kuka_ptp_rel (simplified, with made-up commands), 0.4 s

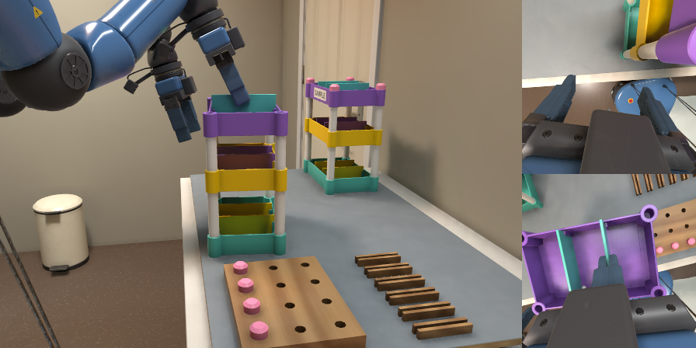R joints -44 25 98 -22 -108 50, 508 91 295, 40 -11 -91, -26 -97 0, 3. L joints 19 -3 118 12 -102 -38, 446 297 197, 27 -11 -96, -39 -92 0, 94. Torso joints 831. Base. Camera 272 -682 394, 32 90 -29, 94 -33 0

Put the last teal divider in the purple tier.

R: PTP_REL {A1 0.04, A2 -0.54, A3 -0.97, A4 0.18, A5 1.41, A6 0.56}
R: GRIP(0.0)
